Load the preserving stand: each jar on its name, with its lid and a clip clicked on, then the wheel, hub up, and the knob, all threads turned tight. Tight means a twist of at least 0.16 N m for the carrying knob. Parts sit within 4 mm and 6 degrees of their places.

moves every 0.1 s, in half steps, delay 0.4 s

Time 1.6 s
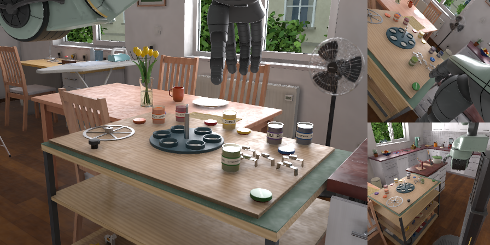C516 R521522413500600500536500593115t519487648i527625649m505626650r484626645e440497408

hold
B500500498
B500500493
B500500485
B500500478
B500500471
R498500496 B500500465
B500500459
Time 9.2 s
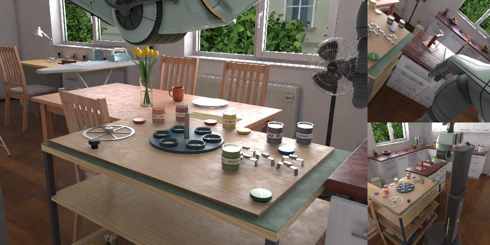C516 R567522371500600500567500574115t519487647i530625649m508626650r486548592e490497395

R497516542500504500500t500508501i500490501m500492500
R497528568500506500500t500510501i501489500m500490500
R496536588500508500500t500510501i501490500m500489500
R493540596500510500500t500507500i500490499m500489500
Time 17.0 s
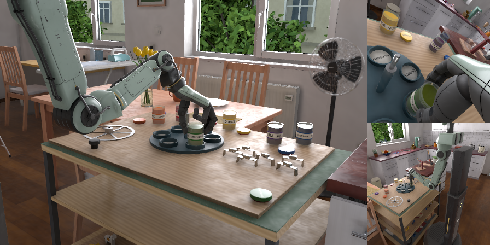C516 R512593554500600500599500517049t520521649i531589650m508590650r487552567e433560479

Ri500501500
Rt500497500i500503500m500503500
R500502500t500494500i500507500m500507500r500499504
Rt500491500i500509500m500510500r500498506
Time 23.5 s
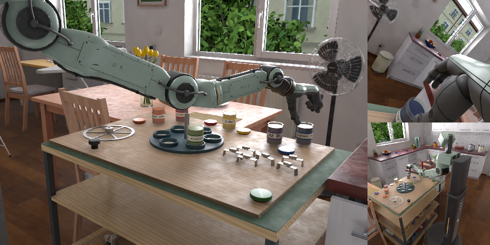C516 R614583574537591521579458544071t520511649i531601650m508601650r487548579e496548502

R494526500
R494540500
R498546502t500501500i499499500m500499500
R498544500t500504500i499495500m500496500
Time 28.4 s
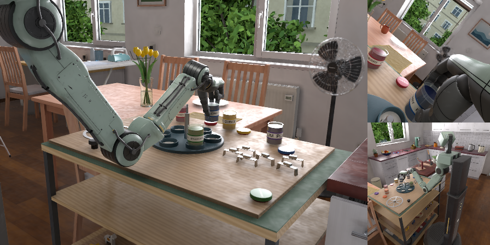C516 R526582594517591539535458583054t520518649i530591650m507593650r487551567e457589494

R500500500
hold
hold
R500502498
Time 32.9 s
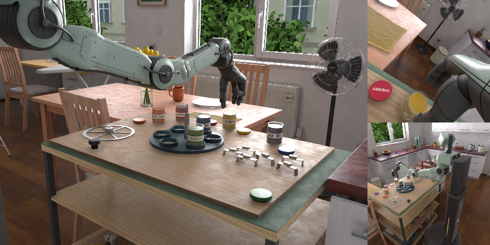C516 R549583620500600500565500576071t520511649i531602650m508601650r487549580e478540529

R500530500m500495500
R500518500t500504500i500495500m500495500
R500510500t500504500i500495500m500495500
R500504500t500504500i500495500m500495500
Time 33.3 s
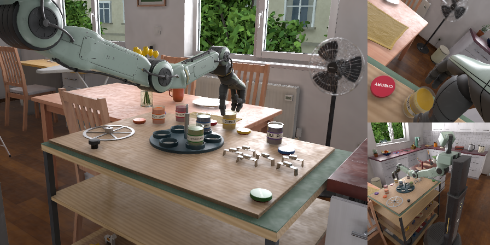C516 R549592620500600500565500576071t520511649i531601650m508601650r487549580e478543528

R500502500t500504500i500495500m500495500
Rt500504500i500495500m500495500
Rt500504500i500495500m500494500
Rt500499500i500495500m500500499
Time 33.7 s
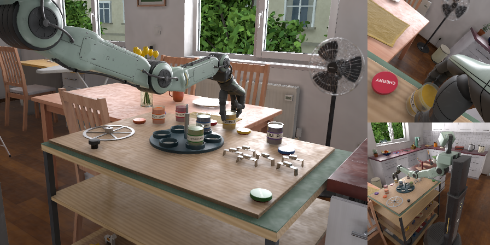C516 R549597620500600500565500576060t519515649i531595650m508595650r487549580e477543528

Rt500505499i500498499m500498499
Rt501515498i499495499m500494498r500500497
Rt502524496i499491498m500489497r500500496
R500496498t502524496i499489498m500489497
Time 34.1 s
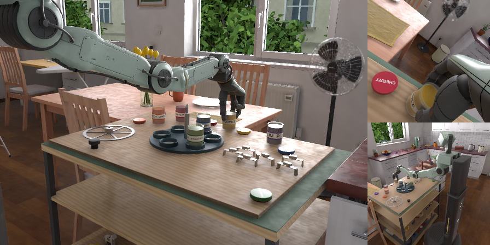C516 R549597620500600500565500576052t519519649i531589650m508590651r487549580e477543528

R499482492500502500500t502524495i499488498m500488497r500500497
R495466484500506500500m500487497r500500497
R492464467500510500500t501523495r500500497
R489470451500514500500i498487498r500500497
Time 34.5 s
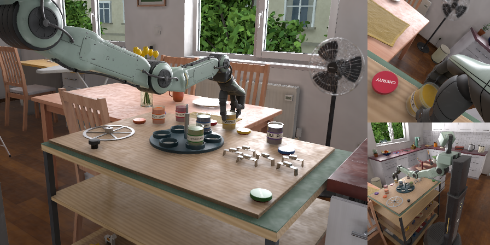C516 R549597620500600500565500576049t520521649i531589650m508589650r487549577e477543528

R490476443500516500500r500501497
R488480437500518500500
R485486427498522502500i499488498r500501497
R482490416498524502500
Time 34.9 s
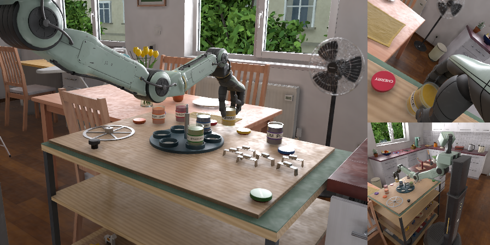C516 R548591614500600500569500572049t520521649i531589650m508589650r487549573e476549526

R477488408498526500500r500501497
R469488406498528500500
R460488411498528502500
R453492424498526502500
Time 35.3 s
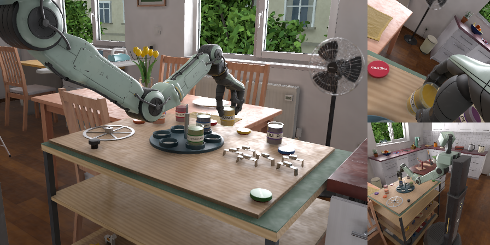C516 R545587599500600501579500561049t520521649i531588650m508589650r487550570e471563519

R450498444498522502500
R455504463498516502500
R469508480496510502500
R482508493
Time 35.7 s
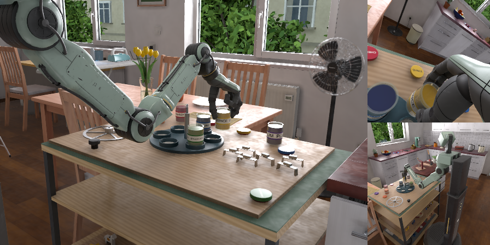C516 R537585579501600501590499543049t520521649i531588650m508589650r487551567e465576510

hold
R498500500
hold
hold
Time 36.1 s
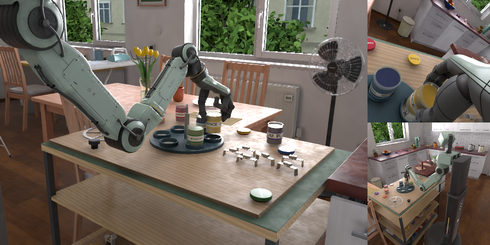C516 R529587572500600500594500533049t520521649i531588650m508589650r487551567e458582506

R502504498
R502512498
R500518498
R500520500
R500520500
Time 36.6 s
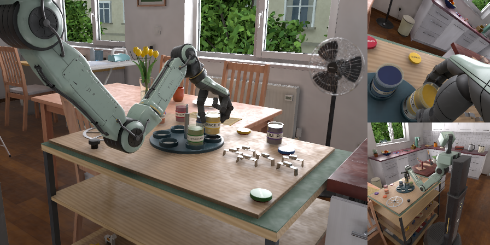C516 R528587572500600500594500534049t520521649i531588650m508589650r487551567e458583506

R498518500t501518497i499491498m500491497r500501500
R498512500t500506499i500497499m500497499
R500506500t500499500i500501500m500501500r500499500
R500504500r500499500
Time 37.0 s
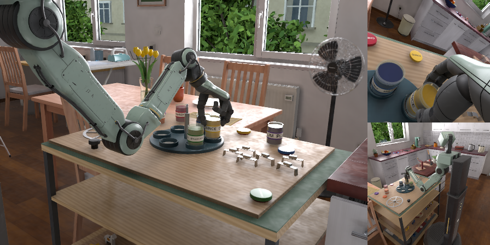C516 R528591572500600500594500534049t520521649i531588650m508589650r487551567e457584504

R500504498i500501500m500501500
R500504500t501500500i500501500m500501500
Rt500498500i500503500m500503500
R500502500t500494500i500509500m500508500r500499503
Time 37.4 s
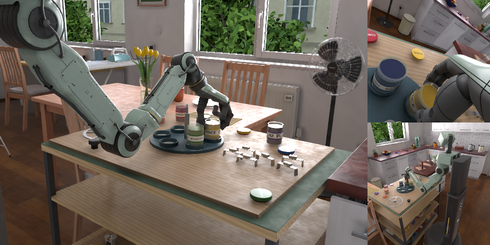C516 R528594572500600500594500534051t520519648i532589650m508589650r487551567e456585503

Rt500490500i499511500m500510500r500499506
Rt500493500r500497508
R500496500t500498500r500499507
R500478500i500501500r500500506
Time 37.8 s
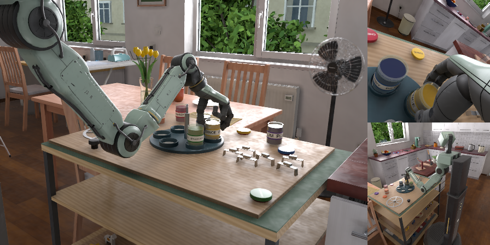C516 R528595572500600500594500534054t520518649i532591650m508591650r487550567e455585503

R502454500
R510430501r500500503
R524418500500498500500
R556432502500496500500
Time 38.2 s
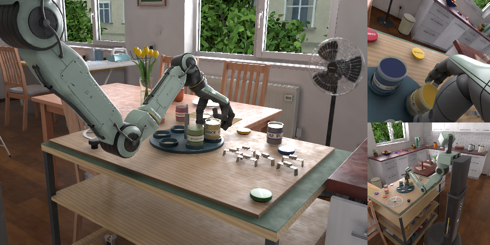C516 R528594572500600500594500534072t520510649i531601650m508601650r487548575e455585503

R586460502500492500500
R602488503500490500500
R606506502500492500500
R606512502502492500500
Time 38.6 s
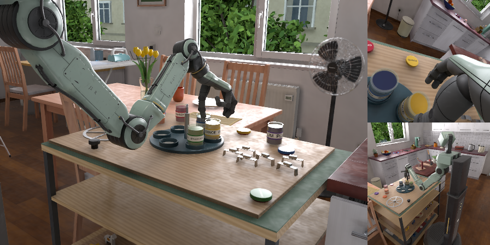C516 R531580572500600500594500534071t520511649i531601650m508601650r487548580e461579508

R606514504502492498500
R602514503502492496500
R596514503502492496500
R582514502502492498500
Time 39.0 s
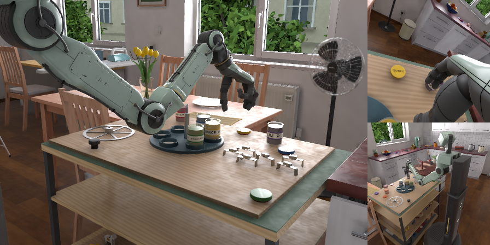C516 R552576573499600499592501540071t520511649i531601650m508601650r487548580e475568510

R568516501502494498500
R548518501
R528520502502498498500
R512514501
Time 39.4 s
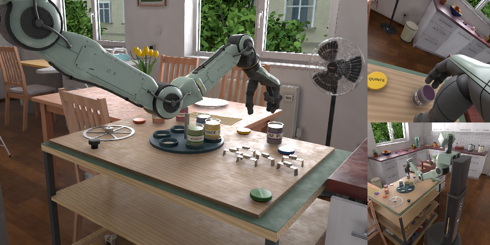C516 R574579574499600499589501546071t520511649i531601650m508601650r487548580e487555509

hold
R500502500
R500502500500500498500
hold
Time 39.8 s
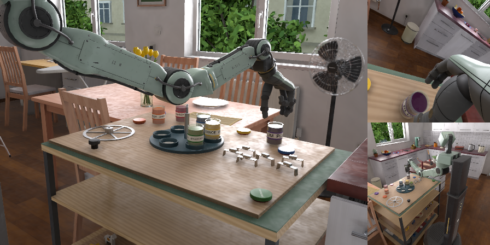C516 R586582574499600500587501549071t520511649i531601650m508601650r487548580e493546509

R500512502
R500526500
R500540500
R500546500t500501500i500499500m500499500
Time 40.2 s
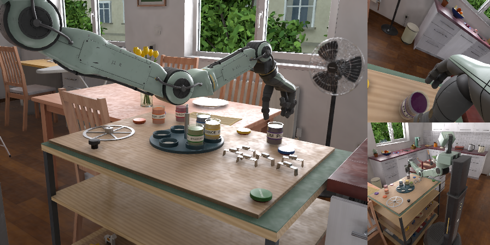C516 R586583574500600500587500549071t520511649i531601650m508601650r487548580e493547508

R498542500t500505500i500496500m500495500
R500534500i500495500
R500522500t500505500i500495500m500495500
R500512500t500504500i500495500m500495500
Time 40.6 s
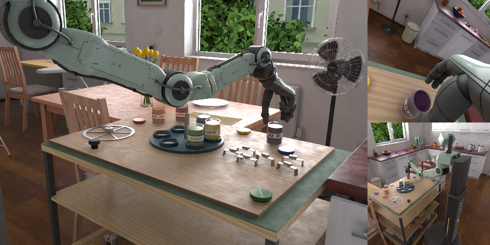C516 R586588574500600500587500549071t520511649i531601650m508601650r487548580e492548508

R500504500t500504500i500495500m500495500
R500502500t499504500i500495500m500495500
Rt499504500i500495500m500495500
Rt500504500i500495500m500499500
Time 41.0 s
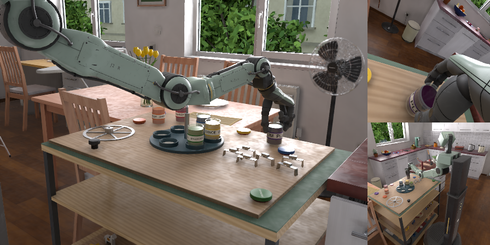C516 R586596574500600500587500549062t520515649i531597650m508596650r487548580e491550507

Rt500499500i500499500
Rt501507499i500497499m500496499r500500499
Rt501516498i499493499m500491498r500500496
Rt502524496i499489498m500488497
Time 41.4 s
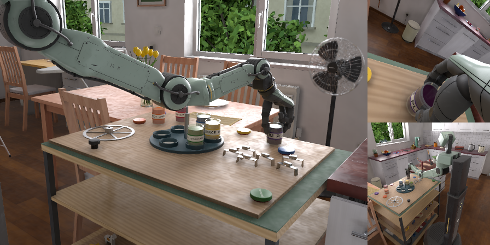C516 R586597574500600500587500549053t519519649i531591650m508591650r487548580e491550507

R498498500r500500496
R492488505t501524496i499488498m500487497r500500497
R481472517r500500497
R459464535t501524495r500500497
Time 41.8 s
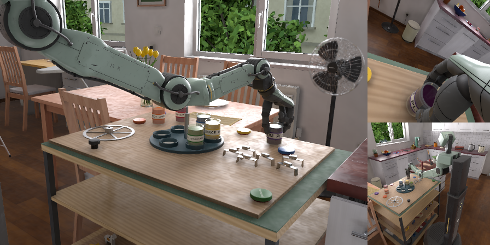C516 R586597574500600500587500549050t520520649i531590650m508590650r487548577e491550507

R436466552t502524495r500501497
R421474563
R419482566r500501497
R419486566
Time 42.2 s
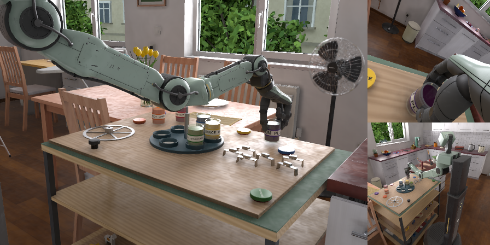C516 R583593576500600500587500549049t519521649i531589650m508590650r487548573e490551508

R417490564i498488498m499487496r500501497
R415490562
R413492560
R412492558r499502499
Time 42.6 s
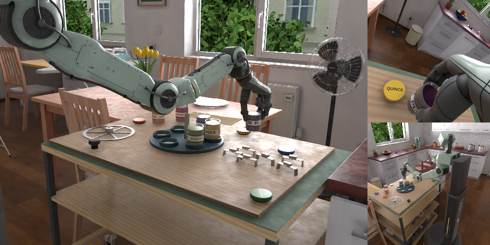C516 R566589590500600500587500549049t519521649i531589650m508590650r487549570e482556515

R410492554
R407492545
R401492533
R399494515
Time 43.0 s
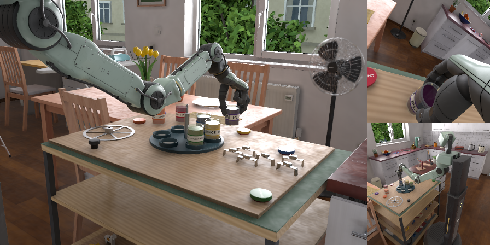C516 R547587604500600500587500549049t519521649i531589650m508589650r487550568e472558522

R398494499
R401498477
R411500459
R427502453
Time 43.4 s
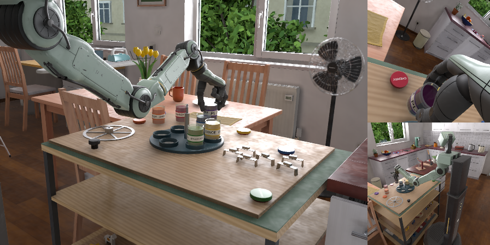C516 R525586613500600500587500549049t519521649i531589650m508589650r486552567e461562527

R443502454
R463506463
R480508476
R491504489
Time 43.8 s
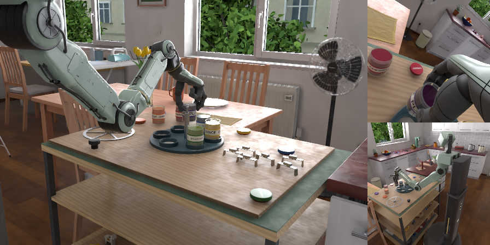C516 R504586607501600501587499549049t520521649i531589650m508589650r486552567e449573523

hold
R500498498
hold
hold
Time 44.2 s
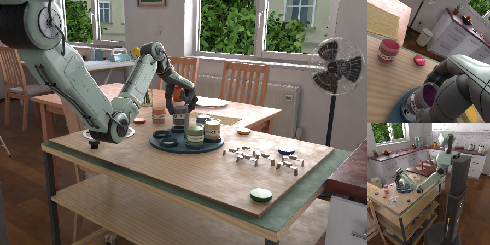C516 R497587600500600501587499549049t520521649i531589650m508589650r486552567e444580518

R500502498
R500510498
R500516498
R500520498
R500520500
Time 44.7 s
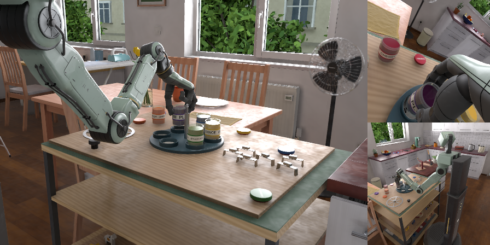C516 R497587600500600500587500549049t520521649i531589650m508589650r486552567e444580518

R500520500t502521496i499490498m500490497
R500514500t501509499i499496499m500496499
R500506500t500499500i500501500m500501500
R500502500
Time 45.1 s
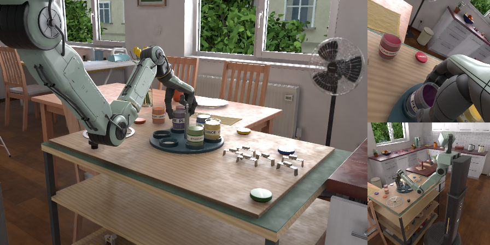C516 R497591600500600500587500549049t520521649i531589650m508589650r486552567e443582516

R500504498t500499500
Ri500501500m500501500
R500504500t500498500i500502500m500502500
Rt500495500i500507500m500507500r500499502
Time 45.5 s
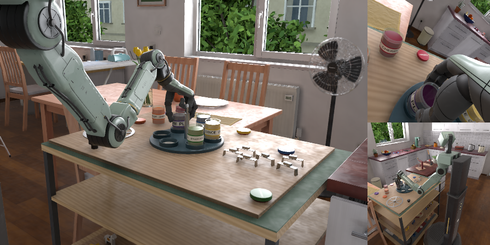C516 R497594600500600500587500549052t520519649i531590650m508591650r486552567e443583515

Rt500491500i500509500m500509500r501497507
Rt500493500i500508500m500508500r501497508
R500496500t500496500r501497508
R500482500r500499506
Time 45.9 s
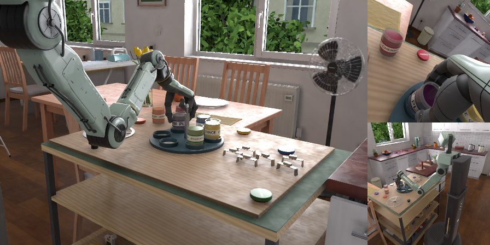C516 R497595600500600500587500549055t520518649i531592650m508592650r486552567e443583515

R498464502
R489446515500494498500t500501500
R478436532502486496500r500500501
R464446554504478494500r500500501
